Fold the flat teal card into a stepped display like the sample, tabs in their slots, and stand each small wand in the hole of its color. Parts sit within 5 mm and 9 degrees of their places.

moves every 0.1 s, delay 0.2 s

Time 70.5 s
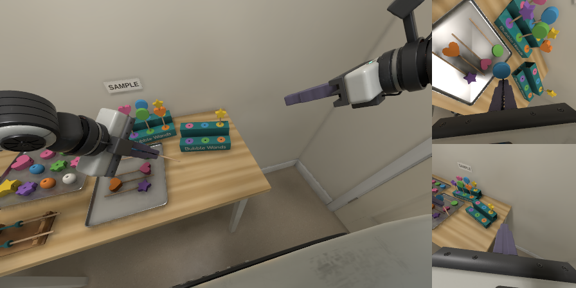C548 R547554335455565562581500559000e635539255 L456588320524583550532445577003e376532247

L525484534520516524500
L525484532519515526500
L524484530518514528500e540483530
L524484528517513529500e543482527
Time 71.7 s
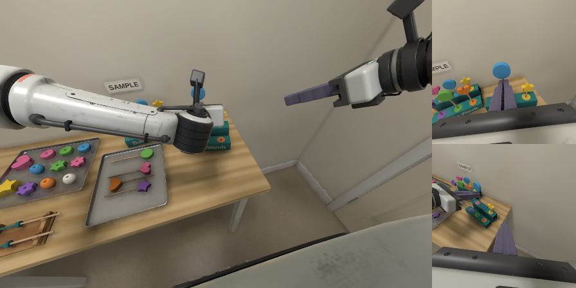C548 R547554336455565562581500559000e635539255 L487572357494540591600500506003e422517281

hold
L500500500
hold
hold
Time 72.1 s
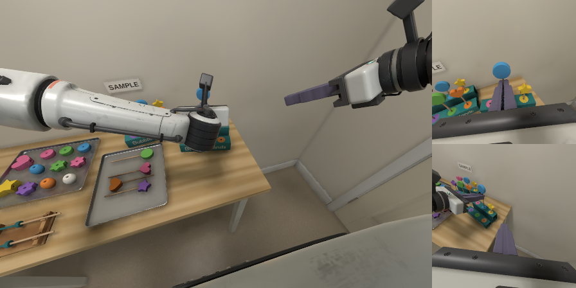C548 R547554335455565562581500559000e635539255 L489575360494540591600501506003e425520282

L500501500
L499502500
L499502500
L499502499500500499500
L499504499
L499507500e503502501
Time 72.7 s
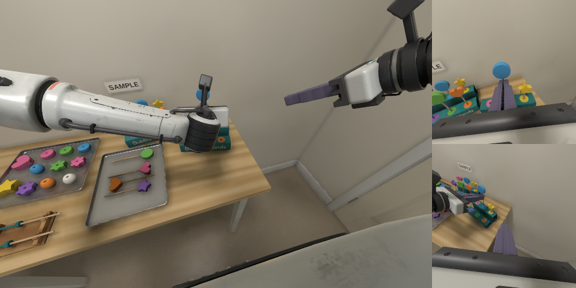C548 R547554336455565562581500559000e635539255 L489575360494540591600500506003e425520282

L500509500e503502501
L500511500e504506502
L500517500e504511503
L500522500e504513503
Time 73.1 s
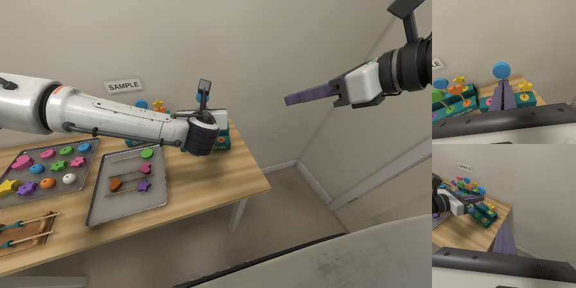C548 R547554335455565562581500559000e635539255 L489577360495540591600500506003e425521283

L500524499
L501522500
L500518500
L500512500
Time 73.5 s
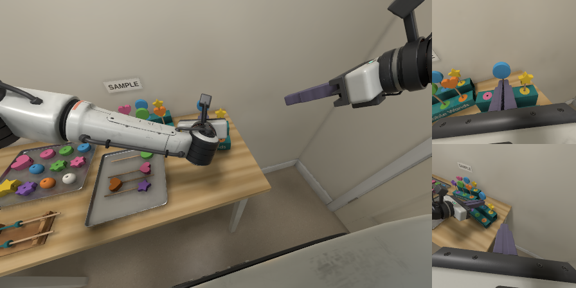C548 R547554335455565562581500559000e635539255 L489586360495540591600500506003e426526284

L500506500
L500503500
hold
hold
